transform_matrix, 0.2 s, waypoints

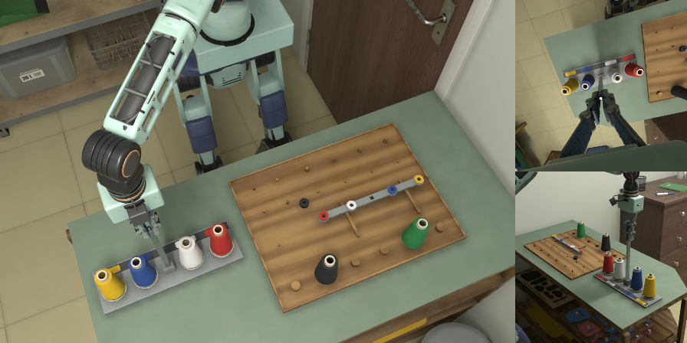R 530 -347 262, 0 0 -100, -2 100 0, 7. Base. Camera 993 -283 1221, -45 17 -87, 38 93 -2
matrix: -1.000 -0.020 0.002 0.530 -0.020 1.000 -0.001 -0.347 -0.002 -0.001 -1.000 0.262; gripper: 0.007
base: 0.000 0.000 0.000

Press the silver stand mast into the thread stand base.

matrix: -1.000 -0.020 0.003 0.531 -0.020 1.000 0.001 -0.347 -0.003 0.001 -1.000 0.256; gripper: 0.000
